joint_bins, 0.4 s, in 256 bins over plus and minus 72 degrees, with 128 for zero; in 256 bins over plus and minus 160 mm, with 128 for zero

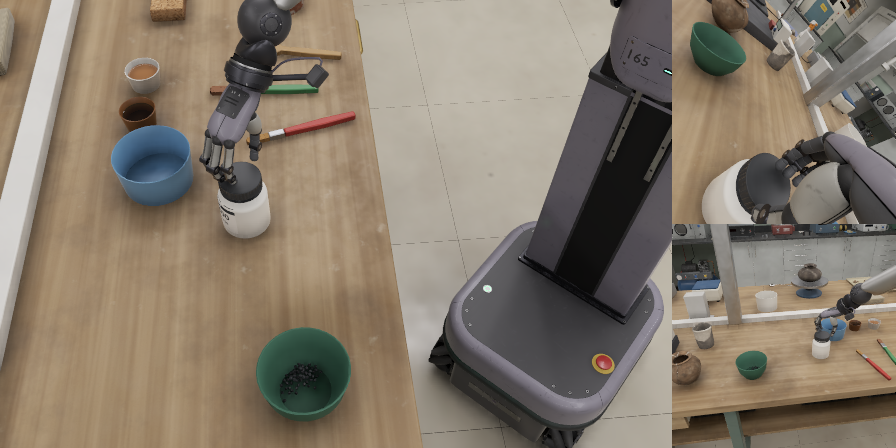R joints 145 49 -5 90 -12 -15 -39, 538 -378 115, 3 5 -100, 99 10 3, 39, tips 13 14 104, 17 65 105, 4 66 105, -10 65 102. Torso joints 752. Camera 959 157 865, -46 -39 -80, -65 76 -1

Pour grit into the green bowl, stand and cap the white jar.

133 133 125 134 138 140 139 241 127 117 128 128 138 128 128 138 128 128 138 128 128
